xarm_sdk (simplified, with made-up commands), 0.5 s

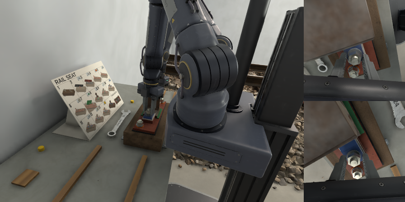R 320 -179 141, 0 0 -100, 96 -26 0, 33. L 292 -17 141, 0 0 -100, -97 26 0, 32. Base. Camera 28 649 514, 32 -85 -42, -92 -39 8
right.set_servo_cartesian([320.5, -178.7, 141.4, 179.8, -0.1, 74.8])
right.set_gripper_position(256)
left.set_servo_cartesian([291.8, -17.2, 140.6, 179.9, 0.0, -105.1])
left.set_gripper_position(248)
base.move(0.0, 0.0, 0.0)

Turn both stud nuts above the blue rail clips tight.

right.set_servo_cartesian([320.0, -179.3, 141.4, 179.6, -0.2, 126.8])
right.set_gripper_position(1)
left.set_servo_cartesian([291.1, -18.3, 140.5, 179.9, 0.1, -52.4])
left.set_gripper_position(1)
base.move(0.0, -0.1, 0.0)
